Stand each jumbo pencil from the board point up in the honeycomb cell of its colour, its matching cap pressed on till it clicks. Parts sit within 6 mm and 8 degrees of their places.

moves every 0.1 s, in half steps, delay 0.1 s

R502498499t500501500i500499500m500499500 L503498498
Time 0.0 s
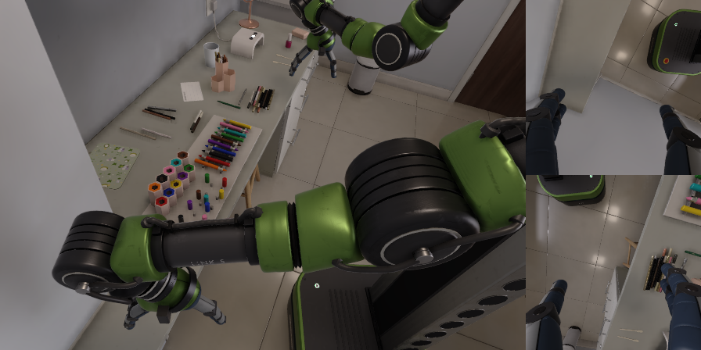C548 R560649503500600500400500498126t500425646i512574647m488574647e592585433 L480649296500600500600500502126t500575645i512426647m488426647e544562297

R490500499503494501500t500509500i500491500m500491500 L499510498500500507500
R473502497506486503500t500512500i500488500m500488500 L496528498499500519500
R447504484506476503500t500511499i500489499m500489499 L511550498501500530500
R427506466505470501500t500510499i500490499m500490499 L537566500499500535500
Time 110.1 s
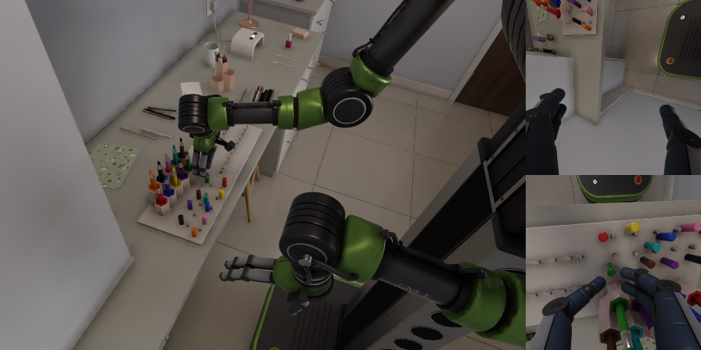C548 R478681411496599489470488405020t500481645i512518647m488518647e558603401 L517646308455588515584547473126t500575645i512426647m488426647e609590279

hold
R502516501
R502530501499502502500
R502536501
R502530501t500504500i500496500m500495500
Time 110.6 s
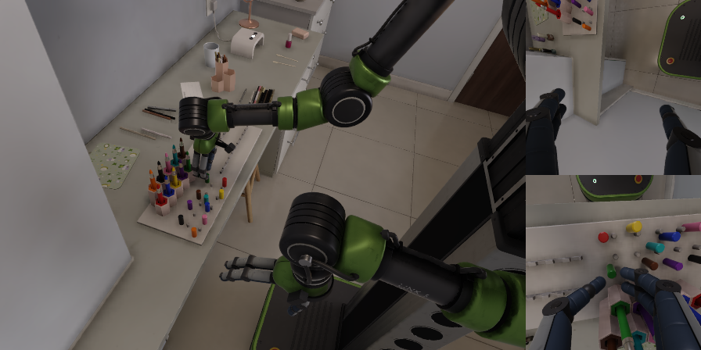C548 R478685412496599488469488406020t500481645i512518647m488518647e557602401 L517646308455588515584547473126t500575645i512426647m488426647e609590279

R502520501t500505500i500495500m500494500
R500512500t500505500i500495500m500494499
Rt500505500i500495500m500494499
Rt500505500i500495500m500494500
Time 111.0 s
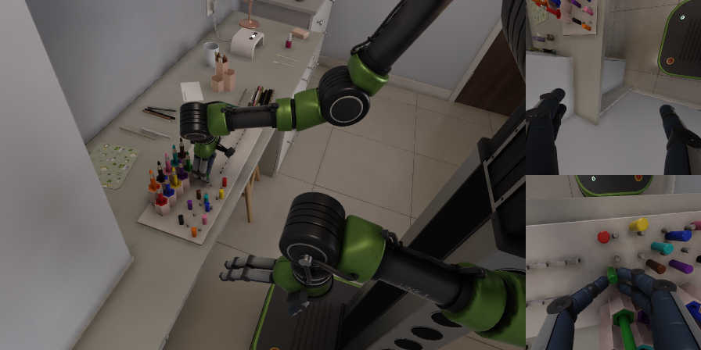C548 R478687412496599488469487406009t500486645i512513647m488511647e556602401 L517646308455588515584547473126t500575645i512426647m488426647e609590279

Rt500499500i500499500
Rt500499500m500495500
R503500500t500504499i500496499m500499499
Rt500508497i500494498m500497498
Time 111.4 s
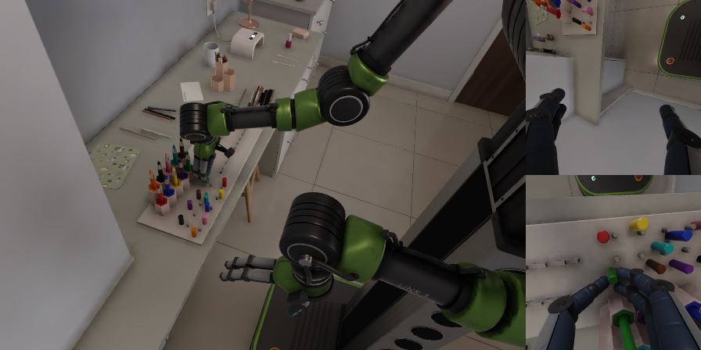C548 R478688412496599488469487406005t500487646i512512647m488506646e556602401 L517646308455588515584547473126t500575645i512426647m488426647e609590279

hold
Rt500506498i500493498
Rt500504499
Ri500492497
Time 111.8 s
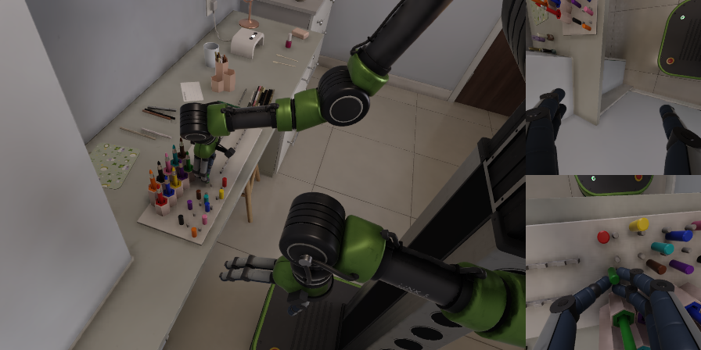C548 R478688412496599488469487406003t500489645i512513648m488504645e556602401 L517646308455588515584547473126t500575645i512426647m488426647e609590279

hold
R503498500
hold
hold
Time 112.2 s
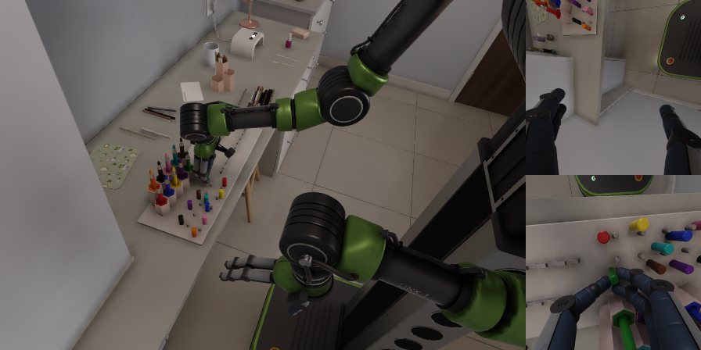C548 R478688412496599488469487406003t500489645i512512647m488504645e556602401 L517646308455588515584547473126t500575645i512426647m488426647e609590279

hold
R502480501
R500458500
R497424500500498500500
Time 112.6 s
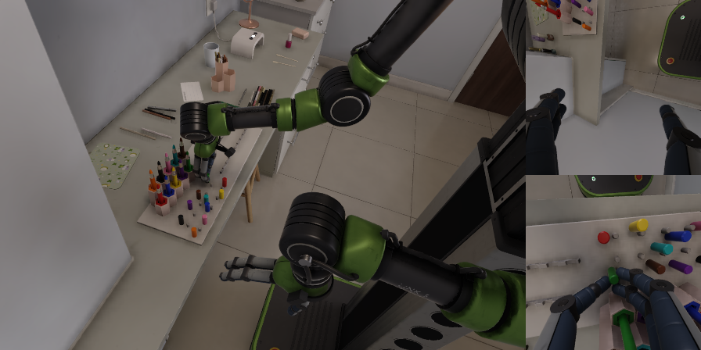C548 R478685412496599488469487406003t500489645i512512647m488504645e557602401 L517646308455588515584547473126t500575645i512426647m488426647e609590279

R493398502500494500500
R485378502500486500500
R475368505500480500500
R458372509500472500500
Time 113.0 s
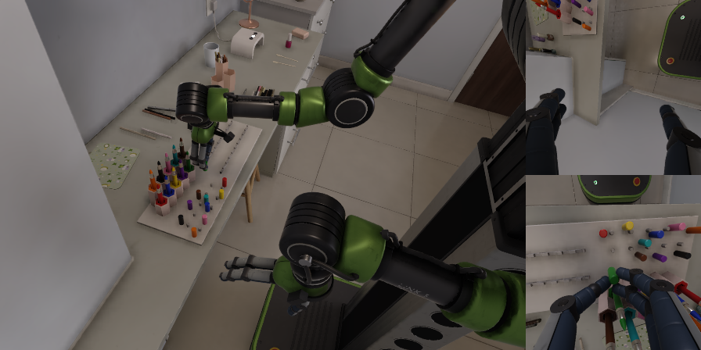C548 R476669412496599488474487404003t500489645i512512647m488504645e559603401 L517646308455588515584547473126t500575645i512426647m488426647e609590279

R445386511501468498500
R440424511501470498500
R444460509500476500500
R459488507500484500500
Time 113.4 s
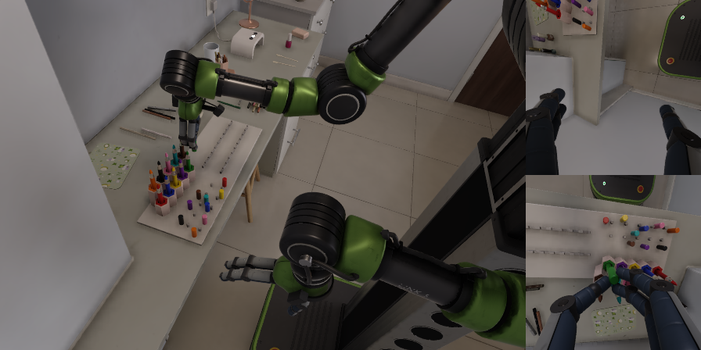C548 R467655414499599488489488401003t500489645i512512647m488504645e552600401 L517646308455588515584547473126t500575645i512426647m488426647e609590279

hold
hold
hold
hold
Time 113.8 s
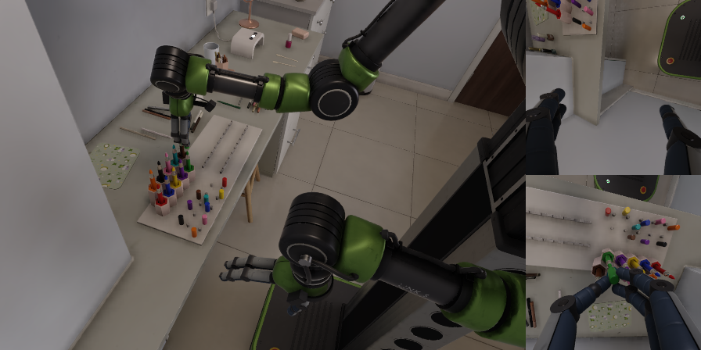C548 R464655414499599488493488401003t500489645i512512647m488504645e550599402 L517646308455588515584547473126t500575645i512426647m488426647e609590279

hold
R502512501
R502524501
R502538501
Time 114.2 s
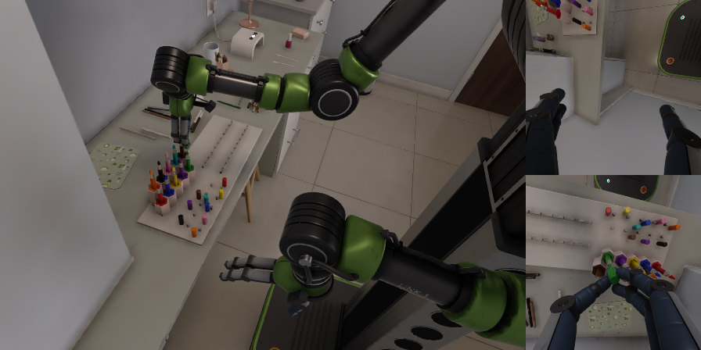C548 R464657414499599488493488401003t500489645i512512647m488504645e550599402 L517646308455588515584547473126t500575645i512426647m488426647e609590279

R502544501
R503544500
R501538498t500503499i500494498
R501526498t500501500i500498500
